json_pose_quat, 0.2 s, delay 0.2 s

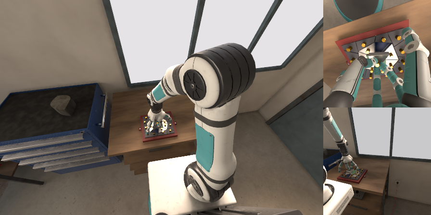R 433 139 102, 1 -1 -100, 92 38 0, 6, tips 0 -11 146, 90 -29 145, 7 9 147, -7 9 147, -90 -29 145. Base. Camera 16 176 804, 61 -10 -79, -16 -99 0
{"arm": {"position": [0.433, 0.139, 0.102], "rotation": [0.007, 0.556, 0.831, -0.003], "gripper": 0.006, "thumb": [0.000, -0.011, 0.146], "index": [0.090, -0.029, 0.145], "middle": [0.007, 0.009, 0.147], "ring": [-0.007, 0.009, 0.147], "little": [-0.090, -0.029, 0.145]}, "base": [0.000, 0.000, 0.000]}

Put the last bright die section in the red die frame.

{"arm": {"position": [0.413, 0.156, 0.080], "rotation": [0.000, 0.593, 0.805, -0.001], "gripper": 0.000, "thumb": [0.000, 0.004, 0.137], "index": [0.089, -0.029, 0.145], "middle": [-0.002, -0.003, 0.138], "ring": [0.002, -0.002, 0.139]}}
